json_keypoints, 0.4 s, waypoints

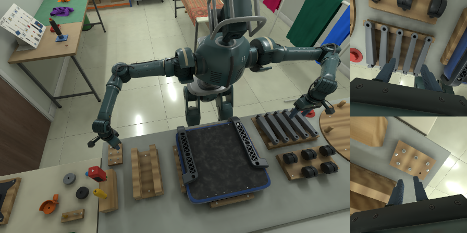R 294 -650 106, 0 0 -100, -76 -65 0, 24. L 365 326 222, 0 0 -100, 1 -100 0, 60. Base. Camera 766 -377 968, -57 8 -82, 18 98 -3
{"right": {"points": [294.5, -650.3, 226.1, 311.0, -635.5, 106.1, 277.5, -664.1, 106.1]}, "left": {"points": [364.6, 325.9, 342.0, 365.1, 285.8, 222.0, 364.6, 366.0, 222.0]}, "base": [0.0, 0.0, 0.000]}

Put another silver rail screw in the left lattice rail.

{"right": {"points": [295.1, -660.3, 162.4, 311.7, -646.2, 42.3, 278.3, -674.9, 42.4]}, "left": {"points": [364.6, 325.9, 341.9, 365.1, 285.8, 221.9, 364.6, 366.1, 222.0]}, "base": [0.0, -0.1, 0.000]}
